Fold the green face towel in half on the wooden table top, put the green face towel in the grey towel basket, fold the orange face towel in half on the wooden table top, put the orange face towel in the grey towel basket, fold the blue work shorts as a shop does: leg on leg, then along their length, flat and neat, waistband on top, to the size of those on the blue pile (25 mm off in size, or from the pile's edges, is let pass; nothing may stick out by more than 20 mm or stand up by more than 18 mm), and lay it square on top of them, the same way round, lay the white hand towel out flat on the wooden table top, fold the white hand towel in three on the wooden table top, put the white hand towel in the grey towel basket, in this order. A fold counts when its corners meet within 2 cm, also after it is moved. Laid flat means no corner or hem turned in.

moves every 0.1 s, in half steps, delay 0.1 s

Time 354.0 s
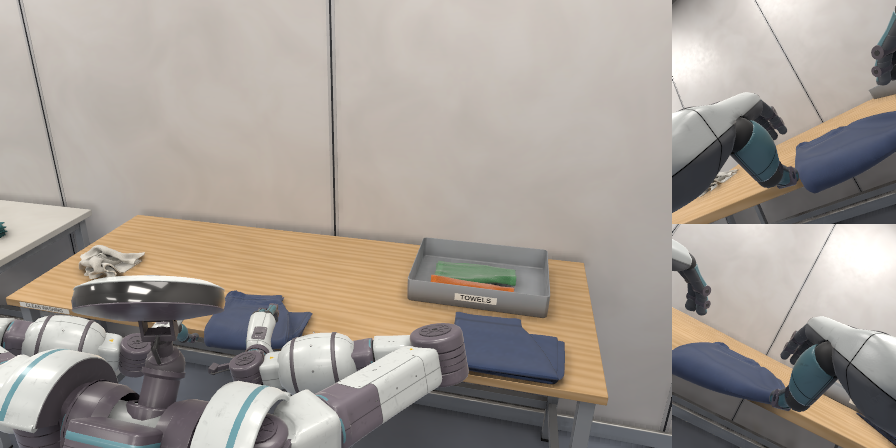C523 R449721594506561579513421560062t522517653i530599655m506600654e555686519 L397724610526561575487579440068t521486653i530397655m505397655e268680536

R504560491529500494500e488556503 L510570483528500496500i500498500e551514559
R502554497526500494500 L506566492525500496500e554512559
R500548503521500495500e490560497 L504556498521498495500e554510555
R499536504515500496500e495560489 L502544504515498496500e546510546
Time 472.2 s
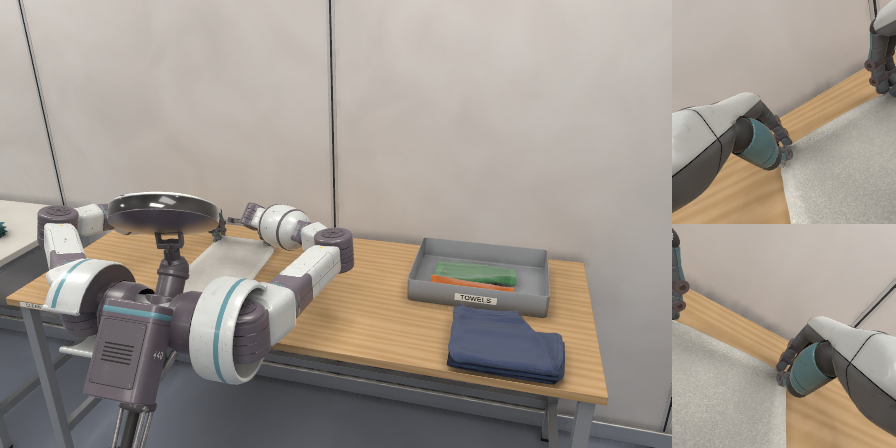C523 R431731771503595531532470590000t522551650i530570654m506570653e496681641 L377733785517595526468530410000t524450653i531430655m506435653e283669664

R500514497484500505500 L500518497485500507500
R500512497484500505500 L500514497482500507500
R500510500482500507500 L500510497482500507500
R500508500482500507500 L500506500482500507500
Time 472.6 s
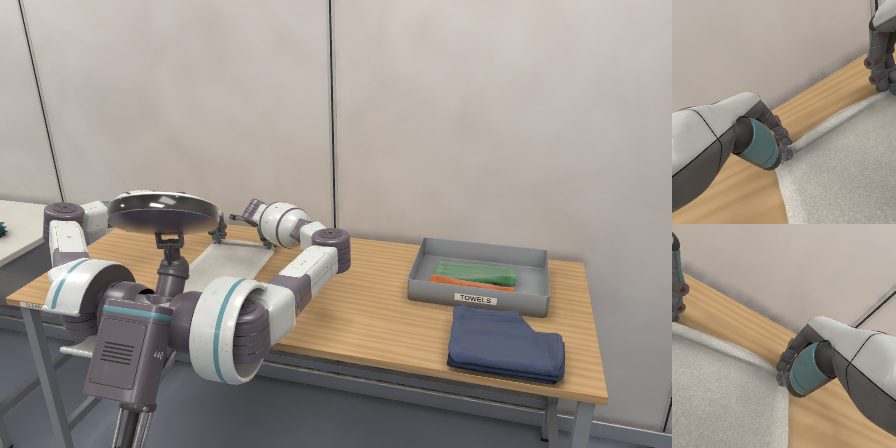C523 R430734769500598519533482593000t522551650i530570654m506570653e494682642 L377736784513598514467517407000t524450653i531430655m506435653e287668666

R502506501482500507500 L502508501482500507500
R500506500484500505500 L502506501482500507500
R500506503484500505500e480492507 L500506503484500505500
R499504502486500505500 L500504503486502505500
